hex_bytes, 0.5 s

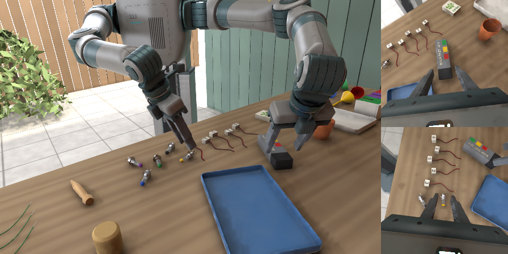R -33 355 679, 33 92 21, 53 0 -85, 40. L 225 354 621, -4 86 50, 100 1 7, 70. Camera 416, -2 41 91, 100 6 0

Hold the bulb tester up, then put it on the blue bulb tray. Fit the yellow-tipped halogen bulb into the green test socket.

8087E37F7800800800AF67FF7FF80580080080074F
